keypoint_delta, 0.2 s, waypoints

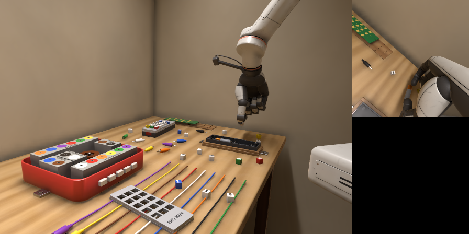R 248 216 924, -6 99 -14, 37 16 92, 25, tips 24 35 155, 23 99 158, 9 64 89, -15 61 80, -31 59 72. Base. Camera 281, 1 21 98, 100 -3 0

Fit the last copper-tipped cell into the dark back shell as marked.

R499499499506503515494498486t502515495i502486495m500500500r500500499l501500501 B419542499
